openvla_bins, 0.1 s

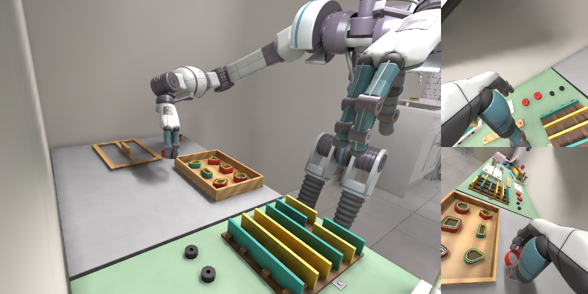R -180 14 883, -8 94 34, 20 35 -92, 37, tips 21 29 153, 33 86 154, 9 87 154. L 221 -23 357, -7 94 34, 78 -16 61, 119, tips 22 14 152, 30 -130 154, 6 -130 154. Base. Camera 416, 7 -94 -34

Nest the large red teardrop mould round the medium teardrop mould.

136 127 132 129 114 123 48 128 128 128 128 128 128 128 128 128 128 128 128 128 128 128 255 128 128 128 128 128 128 128 128 128 128 128 128
